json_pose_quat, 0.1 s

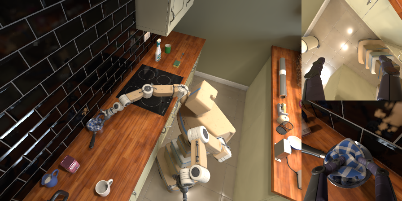R 762 -318 1001, 83 -4 -56, -5 -100 0, 30, tips 0 -24 146, 0 23 147. L 364 367 1087, 0 0 -100, 0 -100 0, 126, tips 0 75 146, 0 -74 147. Camera 625 515 2165, -24 -60 -77, -94 34 3
{"right": {"position": [0.762, -0.318, 1.001], "rotation": [0.012, 0.883, -0.021, 0.468], "gripper": 0.030, "thumb": [0.000, -0.024, 0.146], "index": [0.000, 0.023, 0.147]}, "left": {"position": [0.364, 0.367, 1.087], "rotation": [0.001, -1.000, 0.000, 0.001], "gripper": 0.126, "thumb": [0.000, 0.075, 0.146], "index": [0.000, -0.074, 0.147]}}

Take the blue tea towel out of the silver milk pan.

{"right": {"gripper": 0.021, "thumb": [0.000, -0.019, 0.146], "index": [0.000, 0.018, 0.147]}}
